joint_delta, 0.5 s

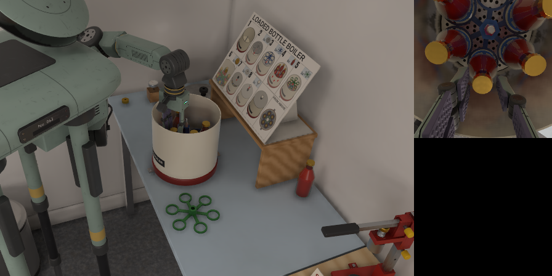R joints -47 103 63 138 61 98 77, 480 -120 943, 1 0 -100, 12 -99 0, 36. Torso joints 610. Base. Camera -390 -830 1810, 65 43 -63, 59 -81 6

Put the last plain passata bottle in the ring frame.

R574571454403441526486519 B500500500
